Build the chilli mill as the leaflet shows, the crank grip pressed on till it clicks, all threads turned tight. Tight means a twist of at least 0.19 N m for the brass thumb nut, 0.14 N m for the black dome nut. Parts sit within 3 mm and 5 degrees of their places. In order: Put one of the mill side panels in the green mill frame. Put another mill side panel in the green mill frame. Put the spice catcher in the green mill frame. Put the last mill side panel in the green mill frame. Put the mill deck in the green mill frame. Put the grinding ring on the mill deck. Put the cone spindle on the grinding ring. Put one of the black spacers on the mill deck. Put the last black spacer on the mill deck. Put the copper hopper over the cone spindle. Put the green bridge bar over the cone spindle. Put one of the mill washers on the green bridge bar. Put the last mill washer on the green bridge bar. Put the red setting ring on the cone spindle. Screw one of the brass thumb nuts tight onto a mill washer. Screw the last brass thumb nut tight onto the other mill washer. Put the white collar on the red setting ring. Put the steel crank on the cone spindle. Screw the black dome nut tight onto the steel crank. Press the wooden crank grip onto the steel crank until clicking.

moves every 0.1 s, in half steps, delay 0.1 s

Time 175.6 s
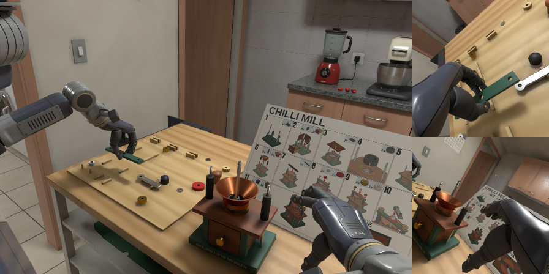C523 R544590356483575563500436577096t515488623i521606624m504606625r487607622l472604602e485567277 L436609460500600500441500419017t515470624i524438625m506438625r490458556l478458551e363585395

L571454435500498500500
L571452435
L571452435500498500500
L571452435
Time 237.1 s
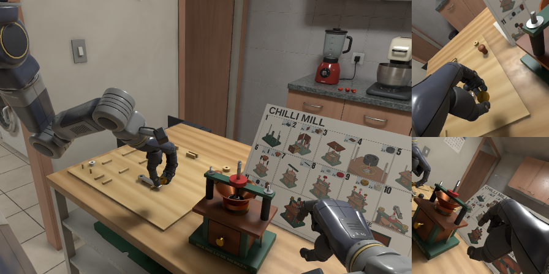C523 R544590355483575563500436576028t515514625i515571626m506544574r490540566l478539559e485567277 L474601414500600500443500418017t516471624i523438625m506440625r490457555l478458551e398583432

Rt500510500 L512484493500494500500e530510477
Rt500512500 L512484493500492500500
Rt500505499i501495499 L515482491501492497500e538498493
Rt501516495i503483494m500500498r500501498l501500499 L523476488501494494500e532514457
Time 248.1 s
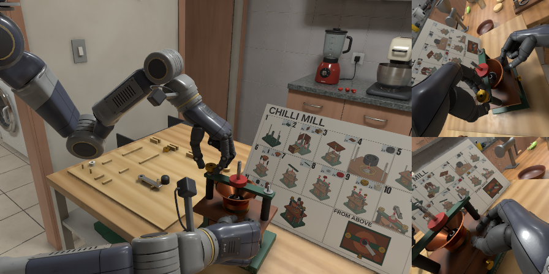C523 R519601375514540590599499485004t516533625i515561625m506544575r490540566l479539560e411588313 L503582398499600499401500517022t514473624i524435625m506436625r490457555l478458551e424581426

L500500500503404501500
Rt489498499 L500500500502426499500m500503499
Ri496505500 L501500502500446500500
Rt488499498 L501500502501454502500
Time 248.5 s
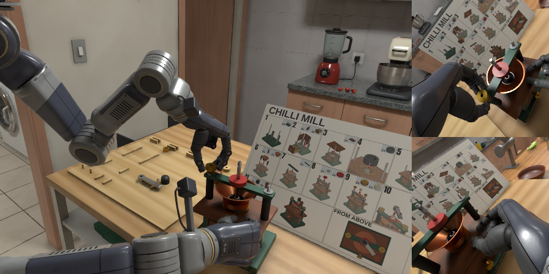C523 R519601375514540590599499485004t516533625i515560626m506544575r490540566l479539560e411588313 L503581398500600499411500455022t514473624i524435625m506436624r490457555l478458551e431580419

L502500499501456502500t501499500i500499500m500499500r500501502l500501502e527494467
Rt488498499 L505498497500462500500t501498500m501499501r501503510l501503509e513512422
Rt493500499i498502500 L503500498500468500500t502494499i500501500m501501500r500502509l501502507e499522395
Rt498507498i501494498m500500498r500500499l500500499 L497504499501472502500t501491498i499503500m500503500r500500503l501500502e493516405
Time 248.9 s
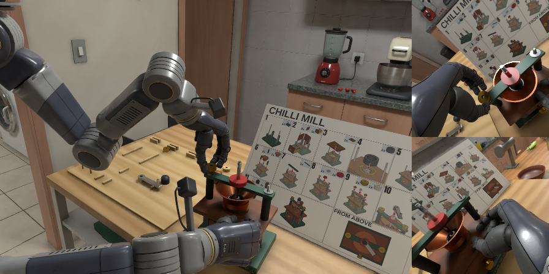C523 R519601375514541590599499485005t516532624i515561625m506544575r490540566l479539560e411588313 L504581398501600499434500425022t514473624i524435625m506437624r490459559l478460554e436580409

Rt500514496i502486496m500500497r500500497l500500497 L498502501501474502500t501491498i499504500m500503499r500500497e497506422
Rt500521493i503479492m500500497l501500497 L501502502501472502500t501491498i499503499m500504498r500500497e501498433
Rt500519493i503479491m500500497r500500497 L501502502500472500500i500503499m500504498r500500497l501499498e502494442
Rt500510496i502487494m500500497r500500497l501501498 L498500501502472499500t502489498i500504499m500505499r500500497l500499498e503492447
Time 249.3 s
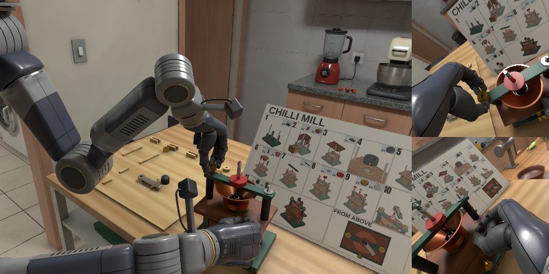C523 R520601374514541590599499485000t517543621i517554623m506544572r490540563l479539557e411588313 L503581398500600499452499412018t514470624i523437625m506437625r490460561l479460556e435582391

Rt499504499i501493498m500500497l501500498 L498500501502476499500r500499497l500500498e502490454
Rt497500500i498497499m500500497r500500497l500500498 Lr500499497l500500498
Rt497497501i498499500m500500497r500500497l500500498 L499502503500510500500m500505498l500499498e491502489
R495516503t497496501i498501500m500500497l500500498 L499502503500550500500
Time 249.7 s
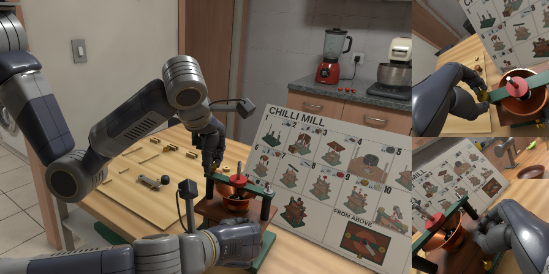C523 R519602374514541590599499485000t518543621i518554623m506544569r490540560l479540555e411588313 L503581398500600500466500406017t514469624i524437625m506438625r490459558l478459553e435580382

Rt497495502i498502501m500500497r499501499l500501499 L500502500500586500500r500499499l500499498
Rt498495502i499503501m500500499r499502500 L500502500499602498500
Rt498494502i499504501m500500502r500501501l500500501 L500502500499604498500
Rm500500503r500500502l500499502 L500502500501604497500
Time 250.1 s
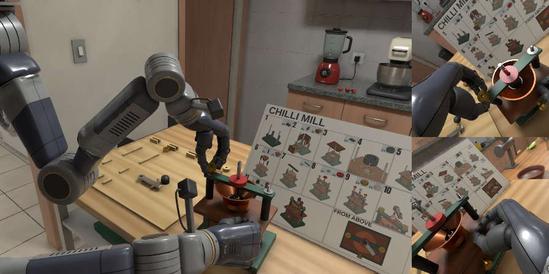C523 R519601374514541590599499485000t518541622i517554624m506544565r490541558l479541553e411588313 L503581398499600499423499437017t515470624i524437625m506438625r490458556l478458551e429585386

Rt497495501i498505501m500500504r500500503l501499503 L499502498501606497500
Rt497495501r500500503 L499500498501606497500
Rm500500503l501500502 L499502498499604498500
Ri498505502r500500502 L499502498499604498500
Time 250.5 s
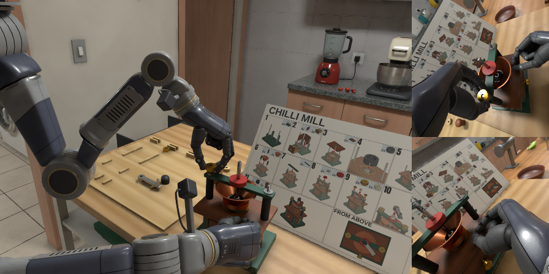C523 R519601374514541590599499485000t519538623i517555623m506544569r490541562l479540556e411588313 L503582398499600500400499510017t516469624i524437625m506438625r490458556l478458551e427586392

Rm500500502l500500501 L498500497499602498500
Rl500500501 L498500497499590498500
Rt496496501 L499502498499576498500
Rr500499501 L498500497499568498500e528476549
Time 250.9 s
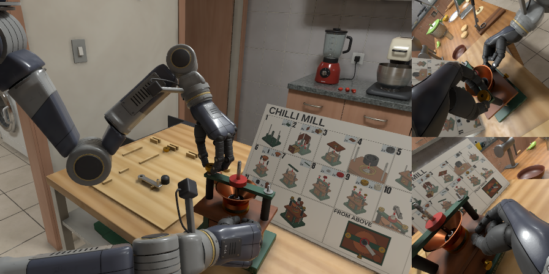C523 R519601374514541590599499485000t519537623i517554623m506544572r490541563l479540557e411588313 L503582398500600500428500569017t515469624i524437625m506438625r490458556l478458551e437581399

Rl500500501 L498500497500570500500e519474585
Rt497496501m500500501 L498500497500572500500e516462603
L498500497500576500500e519448599
L498500497499586498500e528428595
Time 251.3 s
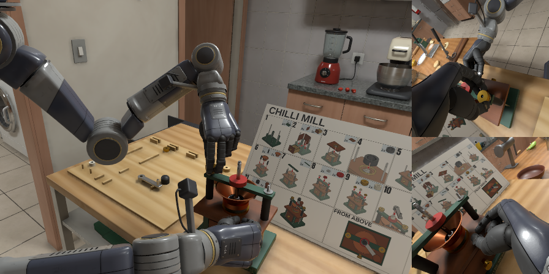C523 R519601374514541590599499485000t518537623i517554623m506544572r490540564l479540558e411588313 L503582398500600500481500598017t515470624i524438625m506438625r490458556l478458551e442574415

L496502498498584501500e533418581
L497502499498550501500
Le506482513
hold
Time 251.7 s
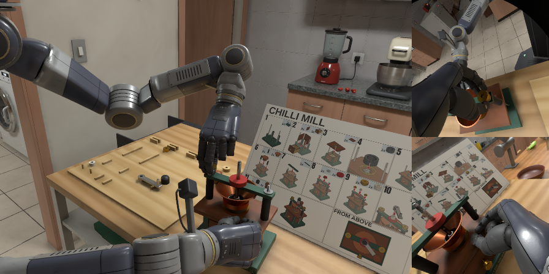C523 R519601374514541590599499485000t519537623i517554623m506544573r490540564l479540558e410588313 L503582398500600500534500594017t515470624i524438625m506438625r490458556l478458551e448560431

hold
L496502498500498500500t501493498i499502499m500503499r500499500
L498502497500488500500t500498500i500501500m500501500r500499500e490502511
L499502498500452500500t500501500i500499500m500499500r500501500e466514528
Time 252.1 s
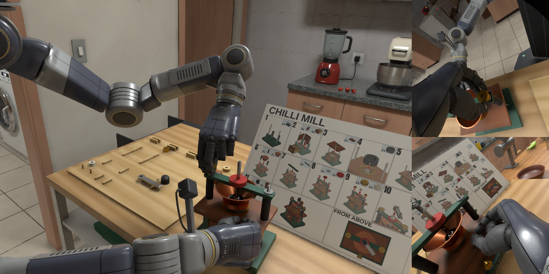C523 R519601374514541590599499485000t519537623i517554623m506544573r490540564l479540558e410588313 L503582398500600500535500594017t514470624i524438625m506438625r490458556l478458551e448559432

L499500498501416502500t500502500i500497500m500498500r500501500
L499500498498400501500t501503500i500497500m500497500
L499500498497396499500i500498500
L501498497500396500500
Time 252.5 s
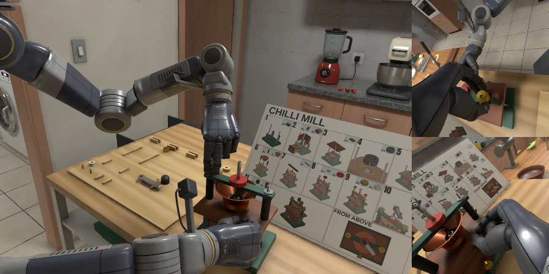C523 R519601374514541590599499485000t518537623i517555624m506544573r490540564l479540558e410588313 L503582398499600500482500598022t514473625i524435625m506435625r490458556l478458551e437567435

L501498497501398502500r500500501l500500501e450544479
L501500497500398500500r500501502l500502502
L502500499500398500500m500499500r500501504l500501503
L500500500500398500500l501502505
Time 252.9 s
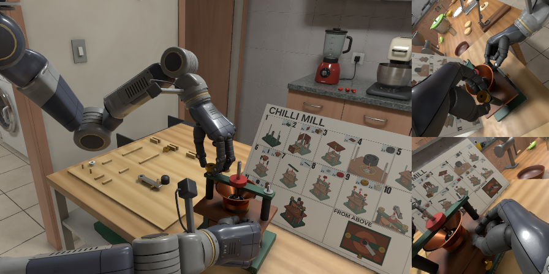C523 R519601374514541590599499485000t518537623i517555624m506544573r490540564l479540558e411588313 L503582398500600500417500556024t515474625i524434625m506434625r490458557l478458551e425578430

L500500500501398502500i500499500r500501506l501501503
L501500497499398503500l501502503
L502502499501400502500r500500504l501501503
L500502500501412502500r500500502e546486476
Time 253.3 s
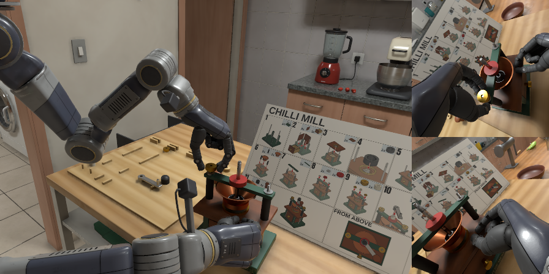C523 R519601374514541590599499485000t518536623i517555624m506544573r490540564l479540558e411588313 L503582398500600499400500491025t515474625i524434625m507433625r491460562l478460556e426581422

L500500500501424502500r499500502l500500502
L503498501500434500500t500495500i500503500m500504500l500500502e539494448
L505496497500452500500i500504500m500505500r500500501e515516406
L499502498501468502500t501498500i500504500e498522398
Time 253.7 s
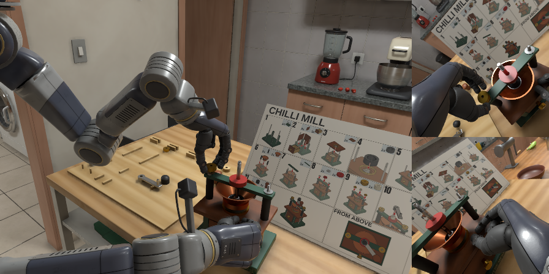C523 R519601374514541590599499485000t518536623i517555624m506544573r490540564l479540558e411588313 L504581398501600499430500429025t514474625i524434625m507434625r490460566l479461559e435579414

L497506502502476503500t502495499i500499500m500500499e495514419
L499504503501478502500t501492498i499500500m500502499r500500498l500499498e498506436
L500502500500478500500t501487496i499502499m499504498r500500497l501500497e499500442
L500502500502478499500t501489497m500503499l501500497e501496448
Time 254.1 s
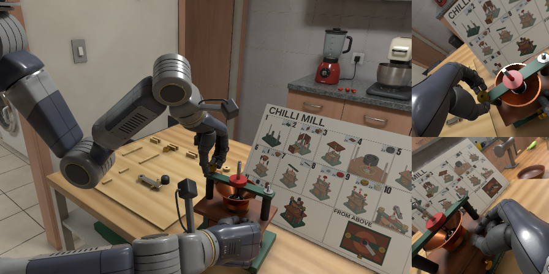C523 R519601374514541590599499485000t518536623i517555624m506544573r490540564l479540558e411588313 L503581398500600499444499417020t515472625i524436625m507437625r490460566l479461560e435582396

L501500502502478499500t501492498i500501500r500500497l501500497e501494452
L499500503500476500500i500501500r500500497e503492456
L499500503501478502500t502491498m499504499r500500497l500500498e505490462
Lt502490497i500502499m499505498r500500497l500500498
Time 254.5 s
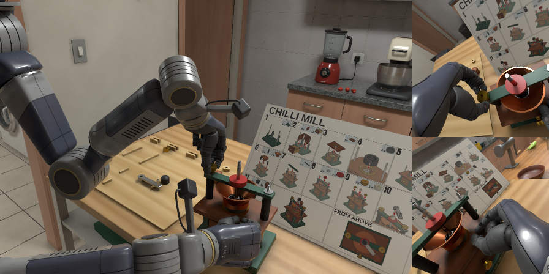C523 R519601374514541590599499485000t518536623i517555624m506544573r490540564l479540558e411588313 L503582398500600499459499409018t514470624i523437625m507437625r490460562l479461556e435581385

L499502503500506500500l500500498e493502488
L499502503499546498500r500499497l500499498
L501500502499584498500l500499498
L501500502500600500500
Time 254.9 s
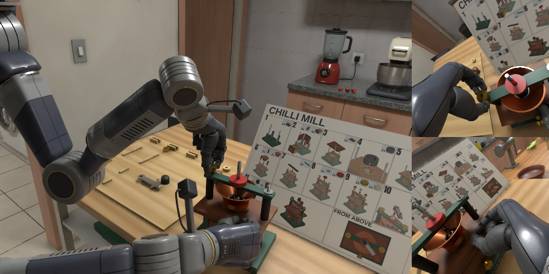C523 R519601374514541590599499485000t518536623i517555624m506544573r490540564l479540558e411588313 L503582398500600499460499408018t515470624i524437624m506437625r491460559l479461553e433582382

L501500502502604499500m500503499r499499499l500499499
L500500500501604497500t499490498r499499499
L500500500499604498500
L502500499499606498500
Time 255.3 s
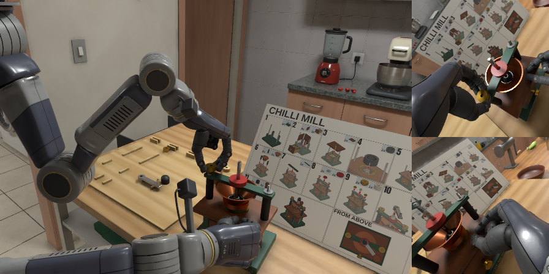C523 R519601374514541590599499485000t518536623i517555624m506544573r490540564l479540558e411588313 L503582398499600500405499469017t517470624i524437625m506438624r490459557l479459551e426586389

L502500499499606498500t498491497i499503499r500499499l500499499
L502500499499604498500
L502500499499604498500
L500500500499598498500
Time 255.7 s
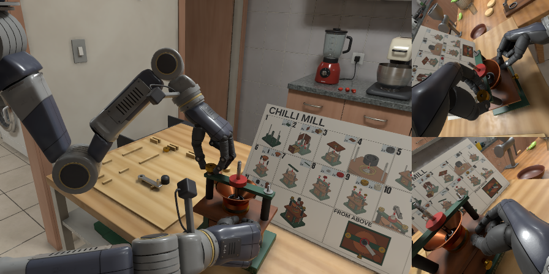C523 R519601374514541590599499485000t518536623i517555624m506544573r490540564l479540558e411588313 L503582398499600500407499537017t516469624i523437624m506437625r490458556l478458551e431584396

L501500497499590498500e544470541
L502498496499584498500e531468570
L501498497497578499500e521464595
L499498498497574499500t498489498i500502500r500499500e519456599
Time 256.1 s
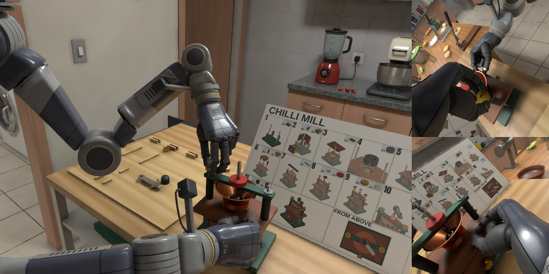C523 R519601374514541590599499485000t518536623i517555624m506544573r490540564l479540558e411588313 L503582398500600501454499589018t516470624i523437624m506437625r490458556l478458551e440578407

L500498496499580498500e525438597
L500500496500590500500t498490497e533416592
L499502498498568501500t498489497e530428564
L499500498498530501500
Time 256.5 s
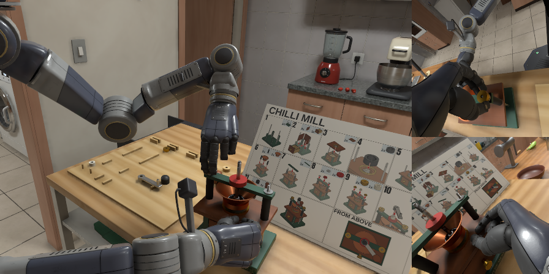C523 R519601374514541590599499485000t518536623i517555624m506544573r490540564l479540558e411588313 L503582398500600500522500598018t515470625i523438625m506437625r490457556l478458551e446564428

Lt499492498i500501500
Lt499491497
Li500502499
L499500498500498500500t500495499i500501499m500502499
L499500498500496500500t500500501i500499500m500499500e495498508
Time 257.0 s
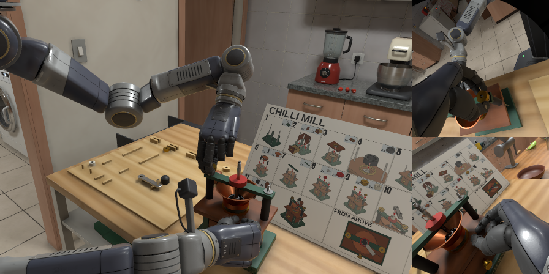C523 R519601374514541590599499485000t519536623i517555624m506544573r490540564l479540558e411588313 L503582398500600500535500594018t514470624i523437625m506437625r490457556l478458551e448560431

L501500497500468500500t500502500i500498500m500498500e476504526
L501500497500428500500t500502500i500497501m500498500
L499500498500406500500i500498500e433554513
L499500498498398501500
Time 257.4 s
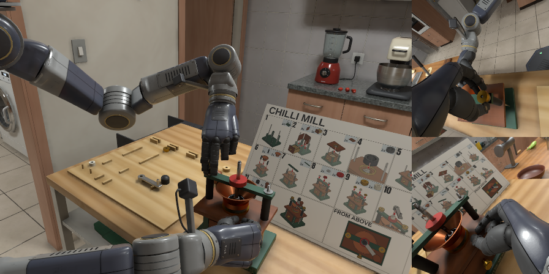C523 R519601374514541590599499485000t519536623i517555624m506544573r490540564l479540558e411588313 L503582398500600500499500600023t514473624i524435625m506435625r490457556l478458551e442563435

L500500500498398501500i500501500
L500500500501398502500
L501500497501398502500i500500501m500499500r500501502l500501501
L501500497500398500500i500499500r500500503
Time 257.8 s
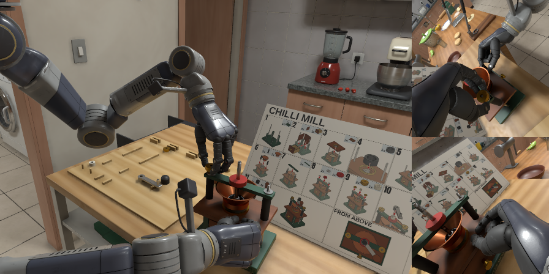C523 R519601374514541590599499485000t519536623i517555624m506544573r490540564l479540558e411588313 L503582398500600500429500570023t514473624i524435625m506435625r490457556l478458551e428575432

L500500500500398500500t501500500r500500504l501503503
L500500500499398503500i500499500r500501504l501501505
L502500499499396503500r500500503l501501504
L502500499501396502500r500503504e535494474
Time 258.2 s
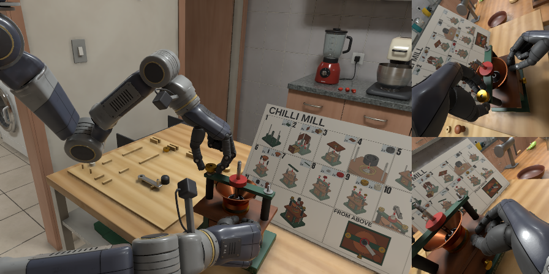C523 R519601374514541590599499485000t519536623i517555624m506544573r490540564l479540558e411588313 L503582398499600499400499499024t515473624i524434625m506434625r490458561l479460555e424581424

L500502500501398502500r500502504l500500502
L501502502501398502500t500499500i500501500r500501504l500500504
L505494497502420499500t500495500i500505500m500504501r500500502e546496430
L503496498503452501500i500504500e514518397
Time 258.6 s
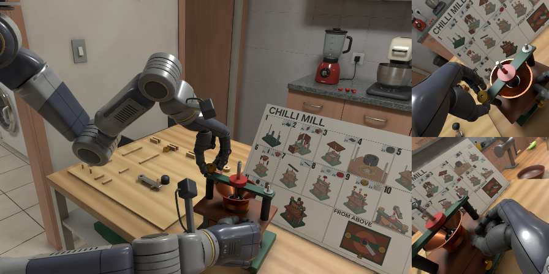C523 R519601374514541590599499485000t519536623i517555624m506544573r490540564l479540558e411588313 L504582398501600499428500431024t515473625i524434625m506434625r490460566l479461558e433579417

L498504501500474504500t501498500i500501500m500499500e496520409
L497506502502480503500t501494498i500500499m500500498r500500499l500500499e496510437
L499504503501480502500t501491497i499503499m500502498r500500497l500500497e499504449
L499502503500480500500t501488497i499504499m500504499l501500497e498500452
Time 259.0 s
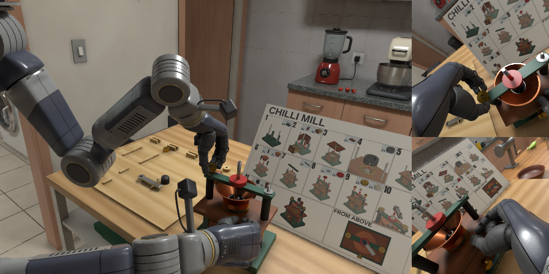C523 R519601374514541590599499485000t518536623i517555624m506544573r490540564l479540558e411588313 L503582398500600499445500417020t514471624i524437625m506436624r490460565l478461559e435582399

L501502502500482500500r500500497e501498455
L501502502501482502500t502488497i500504499m500503499r500500497l501499498e501496460
L499502503501480502500l501500498e502494461
L500502504500480500500r500500497l500500498e503494463
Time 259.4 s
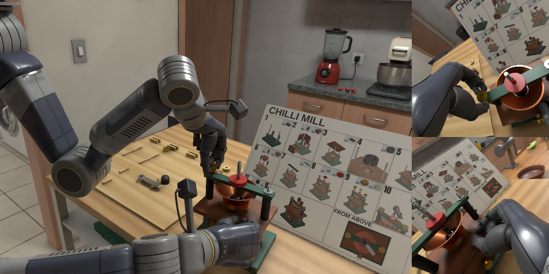C523 R519601374514541590599499485000t518536623i517555624m506544573r490540564l479540558e411588313 L503582398500600499455499410018t514470624i523437625m506437624r490460562l479460556e435582389

L501502502500482500500r500500497l500500498e503494467
Ll500500498
L502502503502508499500e492502491
L502502503500546500500t503489497r500499498l500499498
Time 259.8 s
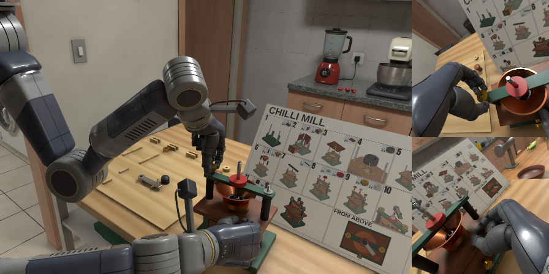C523 R519601374514541590599499485000t518536623i517555624m506544573r490540564l479540558e411588313 L503582397500600499467499406017t514470624i524438625m506437624r491460559l479460553e436581382

L501502502500584500500
L501502502499600498500
L501500502499604498500t501489497i499505498r499499499l500499499
L502500499501606497500
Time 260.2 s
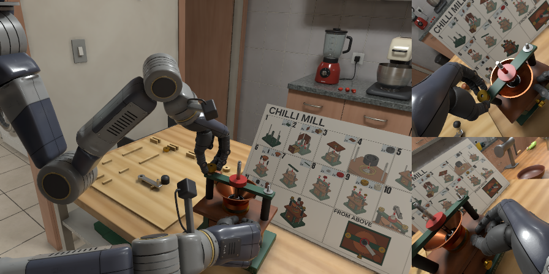C523 R519601374514541590599499485000t518536623i517555624m506544573r490540564l479540558e411588313 L503582398499600499418499443017t516470624i524437625m506438624r491459557l479459552e429585386

L502502499501606497500
L502500499499604498500r500498499
L502500499499604498500
L501500497499606498500
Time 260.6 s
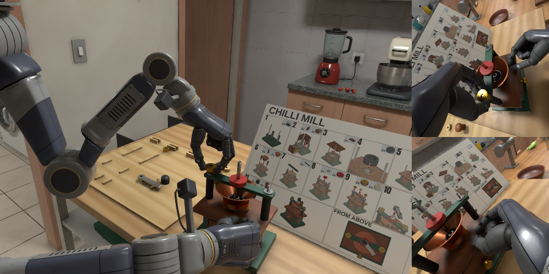C523 R519601374514541590599499485000t518535623i517555624m506544573r490540564l479540558e411588313 L503582398499600500402499518017t516469624i524437625m506438624r490458556l478458551e427586393

L501500497499604498500t499490498i499506499
L501500497499602498500
L501500497499600498500e546466552
L501500497499590498500e531466582
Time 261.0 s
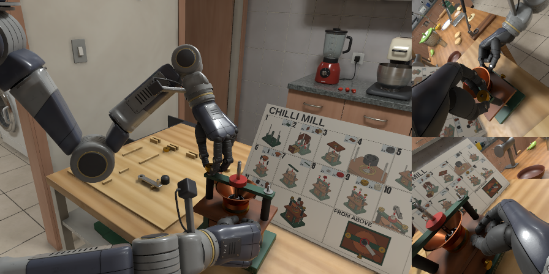C523 R519601374514541590599499485000t518535624i517555624m506544573r490540564l479540558e411588313 L503582398499600500436500577017t515470624i524437625m506438624r490457556l478458551e437581400

L499500498499576498500e519464596
L499500498499570498500e517454593
L500500496499580498500e526434592
L498502497500586500500e534416585
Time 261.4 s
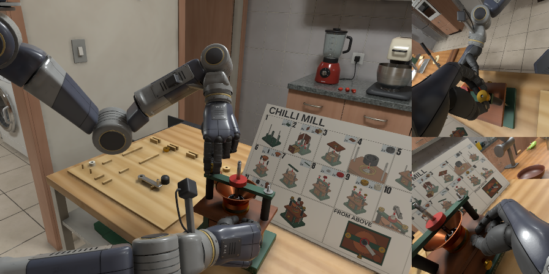C523 R519601374514541590599499485000t518535624i517555624m506544573r490540564l479540558e411588313 L503582398500600500501500600017t514470624i524438625m506438624r490457556l478458551e443572419

L499502498498558501500e524438551
L499502498498522501500
hold
hold
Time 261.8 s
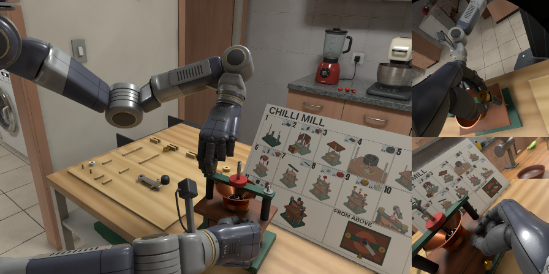C523 R519601374514541590599499485000t519535624i517555624m506544573r490540564l479540558e411588313 L503582398500600500535500594017t514470624i524437625m506438624r490457556l478458551e448560431

L498502497500498500500t501494498i500503499m500501499
L499502498500488500500t500499500i500501500m500501500e490500513
L499500498500452500500t500501500i500498500m500498500e462506542
L499500498500416500500t500502500i500497500m500497500e435520551
L499502498498400501500t501502500i500497500m500497500
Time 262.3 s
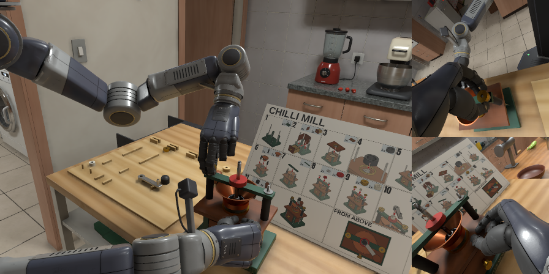C523 R519601374514541590599499485000t519535624i517555624m506544573r490540564l479540558e411588313 L503582398500600500519500598019t513471625i524437625m506437624r490457556l478458551e444560436

L499500498498398501500
L501498497500398500500t500502500r500501501l500501501e439552493
L501498497500398500500t500501500m500500501r500501502
L502500499498398501500t501500500r500502506l501502505
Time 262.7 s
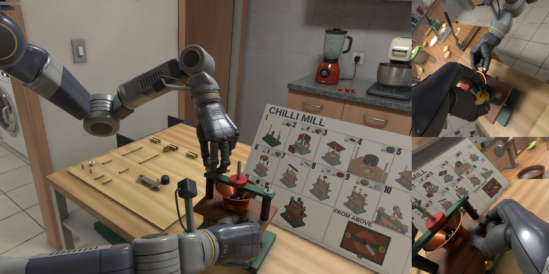C523 R519601374514541590599499485000t519535624i517555624m506544573r490540564l479540558e411588313 L503582398500600500445500584024t514473625i524434625m506434624r490457556l478458551e429570438

L502500499498398501500m500500501r500501504l501501504
L501500497501398502500i500499500m500499500
L502500499501398502500r500502503l501501503
L500502500501396502500r500502503
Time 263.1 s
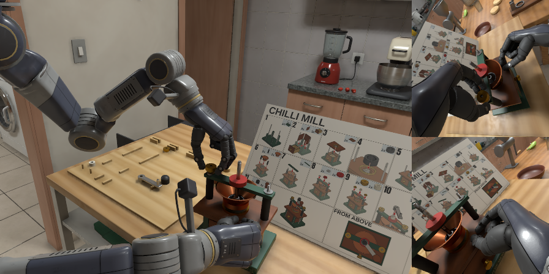C523 R519601374514541590599499485000t519535624i517555624m506544573r490540564l479540558e411588313 L503582398500600499402500521024t515473625i524434625m506434625r490459561l479460555e424578431

L500502500501398502500r500501503l500501503
L502500499501408502500r500500502
L502500499501416502500
L505496497500432500500t500495500i500505500m500504500r500499502l500499501e538504425
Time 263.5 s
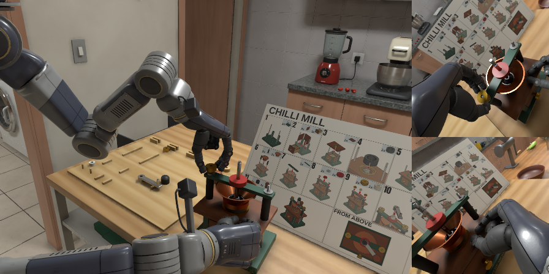C523 R519601374514541590599499485000t519535624i517555624m506544573r490540564l479540558e411588313 L504582398500600499414500448025t515473625i524433625m506433625r490461564l479462559e432578423

L505494497500458500500e509528389
L496506500502476503500t500499500m500504500e490530396
L493508504502482503500t501496499i499500500m500499500e490516434
L498504504501484502500t501492498i499501499m500502499r500500498l500500498e496504455
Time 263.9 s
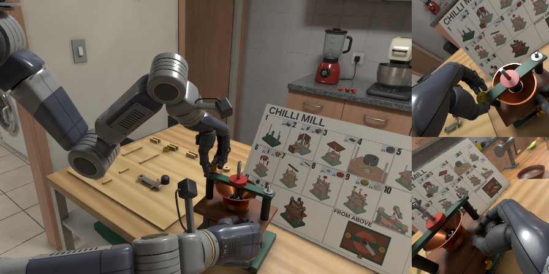C523 R519601374514541590599499485000t519535624i517555624m506544573r490540564l479540558e411588313 L504581397501600498437499422020t515471625i524437625m506436625r490460566l478461559e435582404

L499502503500484500500t501488496i499503498m500503498r500500497l501500497e500502458
L501500502502482499500t500493498i500502499m500502499e500500458
L501500502503482501500t500495499m500500499r500500497l501499497e501498460
L502500503500484500500t501494499m500501500r500500497e503496463
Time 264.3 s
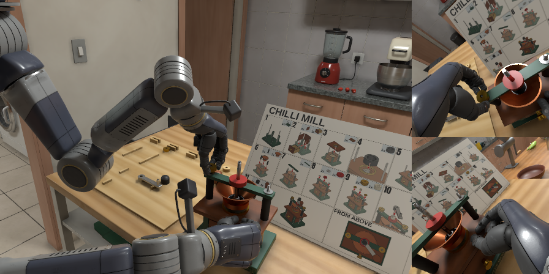C523 R519601374514541590599499485000t519535624i517555624m506544573r490540564l479540558e411588313 L503582398500600499448499415018t515470624i523437625m506437624r490460564l479461557e435582394

L499500503500484500500t502492498i499503500l500500498e502496466
L499500503500482500500t502490497i499503499m500502499r500500497l500500498e503494467
L501500502500482500500t502489497m500502499l500500498e503492467
L501500502500486500500r500499497l500499498e502494473
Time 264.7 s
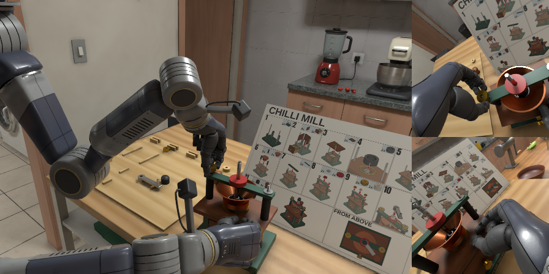C523 R519601374514541590599499485000t519535624i517555624m506544573r490540564l479540558e411588313 L503582398500600499461499408018t514470624i523437625m506437624r490460560l479460554e435581386

L501500502500496500500l500499498
L501500502500518500500i500504499e488506496
L501500502500558500500r499499498
L501500502501590497500l500499499
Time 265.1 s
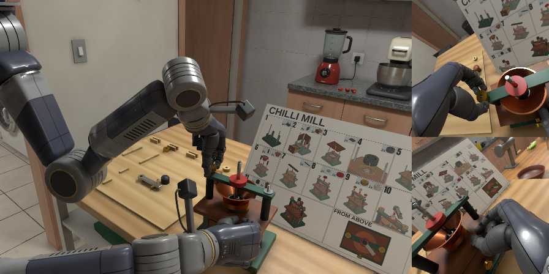C523 R519601374514541590599499485000t519535624i517555624m506544573r490540564l479540558e411588313 L503582398499600499461499408017t514470624i523437625m506437624r491459558l479459552e434581382

L501500502501602497500
L501500502499604498500
L501500502499604498500r500498499
L502500499501606497500
